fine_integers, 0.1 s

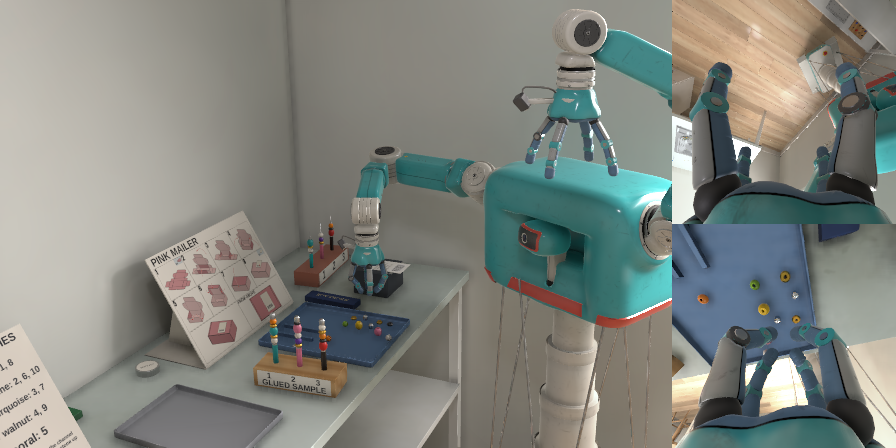R 338 -390 930, -1 0 -100, -86 51 0, 24, tips 0 -19 123, 18 0 123, 0 19 123, -18 0 123. L 402 290 1399, 1 0 -100, 25 -97 1, 126, tips 0 73 123, 73 0 123, 0 -73 123, -73 0 123. Base. Camera 1399 1104 1713, -52 -80 -31, -83 55 -4
33806,-38984,93036,15520,-27240,-26,2421,0,-1896,12283,1832,0,12324,0,1865,12344,-1839,0,12299,40151,29008,139859,31102,3982,143,12610,0,7271,12312,7280,0,12308,0,-7279,12309,-7279,0,12309,0,0,0

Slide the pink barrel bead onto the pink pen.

34989,-34726,89807,15507,-27273,-49,2436,0,-1904,12283,1775,0,12321,0,1813,12340,-1850,0,12296,40143,28980,139895,31104,3981,142,12610,0,7273,12311,7281,0,12308,0,-7280,12308,-7280,0,12308,2,0,-5
